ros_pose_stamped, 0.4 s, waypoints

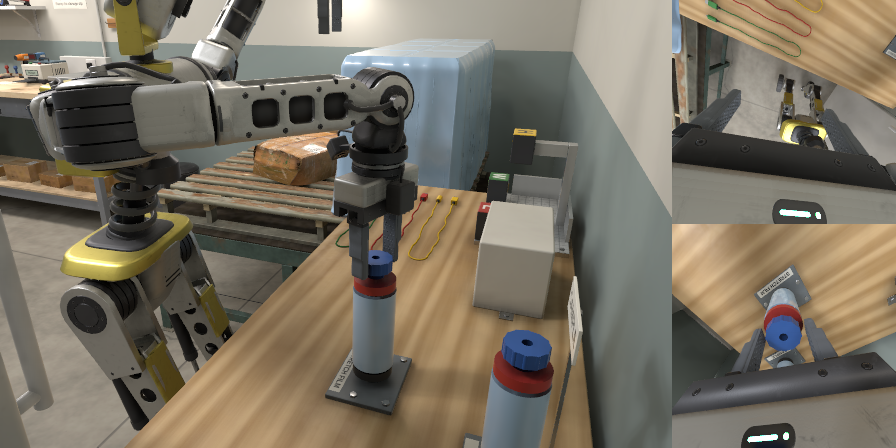R 505 -274 194, 0 0 -100, 50 87 0, 54. L 339 218 464, 0 0 -100, 0 -100 0, 110. Base. Camera 577 -863 494, -19 90 -39, 98 20 0
right_pose: {position: {x: 0.5049, y: -0.2744, z: 0.1943}, orientation: {x: 0.259, y: 0.966, z: 0.001, w: 0.000}}
right_gripper: {position: 0.0539}
left_pose: {position: {x: 0.3393, y: 0.2183, z: 0.4635}, orientation: {x: 1.000, y: 0.000, z: 0.000, w: 0.000}}
left_gripper: {position: 0.1100}
base: {forward: 0.0000, left: 0.0000, turn_left: 0.000}

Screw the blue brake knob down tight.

right_pose: {position: {x: 0.5054, y: -0.2755, z: 0.1945}, orientation: {x: -0.225, y: 0.974, z: 0.002, w: 0.000}}
left_pose: {position: {x: 0.3393, y: 0.2180, z: 0.4636}, orientation: {x: 1.000, y: 0.000, z: 0.000, w: 0.000}}
base: {forward: -0.0002, left: 0.0000, turn_left: 0.000}
